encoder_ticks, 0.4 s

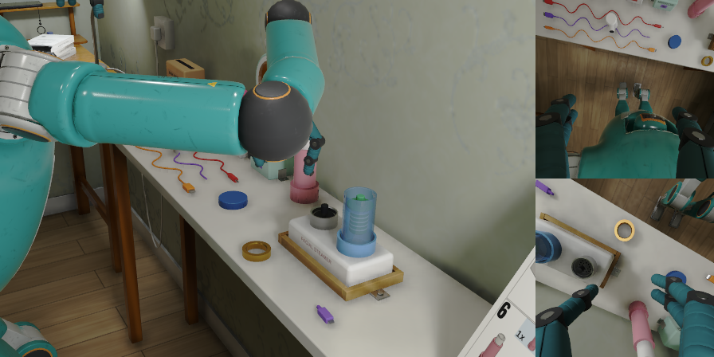R joints 84 79 -42 112 -86 102 121, 470 -285 140, 0 -1 -100, -38 92 0, 72, tips 0 -45 145, 12 44 146, -12 44 146. L joints 146 64 -60 119 -44 103 9, 289 91 368, 1 0 -100, 0 -100 0, 126, tips 0 75 145, 12 -74 147, -12 -74 147. Torso joints 382. Camera -170 -1062 572, 56 72 -42, 79 -61 1
3005,2952,1571,3328,1066,3203,3424,72,0,-45,145,12,44,146,-12,44,146,3709,2771,1360,3406,1552,3222,2150,126,0,75,145,12,-74,147,-12,-74,147,382

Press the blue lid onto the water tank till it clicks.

3021,2801,1503,3353,979,3192,3537,72,0,-46,145,12,45,146,-12,45,147,3708,2771,1360,3406,1552,3222,2149,126,0,75,145,12,-74,147,-12,-74,147,382
